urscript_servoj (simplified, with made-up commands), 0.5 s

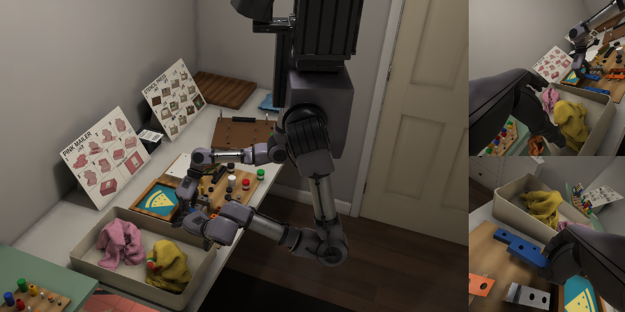R joints 0 -1 87 32 -69 -65, 418 -173 84, 0 0 -100, 53 85 0, 19, tips 15 29 124, 22 63 126, 5 63 125, -12 42 56, -28 39 51. L joints -21 14 134 50 -66 -40, 360 171 287, 22 -27 -94, -60 72 -35, 96, tips 15 12 123, 26 -105 124, 5 -106 125, -16 -106 122, -40 -102 103. Torso joints 762. Base. Camera 226 1336 1450, 1 -81 -59, -100 -2 1
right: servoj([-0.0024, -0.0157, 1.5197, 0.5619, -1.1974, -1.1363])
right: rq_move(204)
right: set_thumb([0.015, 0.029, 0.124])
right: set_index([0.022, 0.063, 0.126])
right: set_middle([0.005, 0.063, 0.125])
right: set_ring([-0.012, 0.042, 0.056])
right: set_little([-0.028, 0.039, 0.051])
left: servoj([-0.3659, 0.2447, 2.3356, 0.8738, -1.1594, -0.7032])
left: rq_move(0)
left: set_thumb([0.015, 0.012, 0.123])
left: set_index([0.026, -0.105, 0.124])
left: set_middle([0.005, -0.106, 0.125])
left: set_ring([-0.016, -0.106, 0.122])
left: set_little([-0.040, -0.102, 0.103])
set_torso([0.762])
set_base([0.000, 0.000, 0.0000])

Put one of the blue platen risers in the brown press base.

right: servoj([-0.0277, -0.0213, 1.7465, 0.5269, -1.3724, -1.0275])
right: rq_move(243)
right: set_thumb([0.018, 0.056, 0.114])
right: set_index([0.021, 0.047, 0.121])
right: set_middle([0.005, 0.049, 0.120])
right: set_ring([-0.012, 0.043, 0.056])
right: set_little([-0.028, 0.040, 0.051])
left: servoj([-0.3661, 0.2439, 2.3360, 0.8726, -1.1597, -0.7034])
set_base([0.000, 0.000, -0.0001])
